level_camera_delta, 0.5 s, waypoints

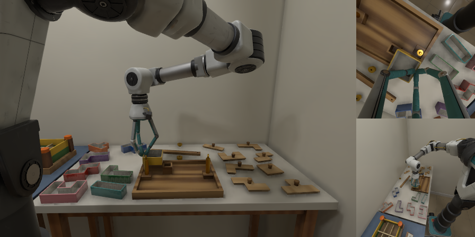R -141 298 642, 1 100 0, -100 1 -2, 0, tips 0 -7 198, 4 4 198, -3 4 198. Base. Camera 382, 0 24 97, 100 1 0

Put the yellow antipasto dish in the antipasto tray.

R500543500501501500550t500529486i466478479m534478479 B500500500
